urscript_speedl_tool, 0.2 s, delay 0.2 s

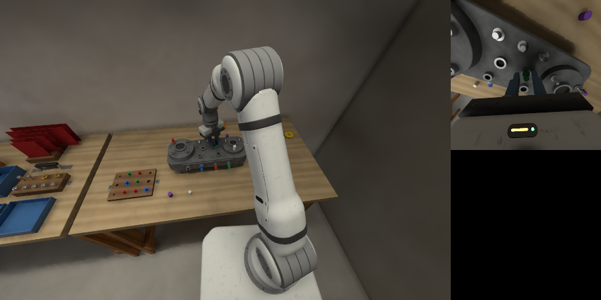R -57 592 549, 6 100 -8, 79 0 61, 26. Base. Head -3 49. Camera 725, 0 76 65, 100 0 0

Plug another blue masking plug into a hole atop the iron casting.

speedl(in_tool([-0.005, -0.003, -0.047, 0.00, 0.00, 0.00]), a=5)
rq_move(196)
set_base([0.000, 0.000, 0.00])
set_head([0.00, 0.00])
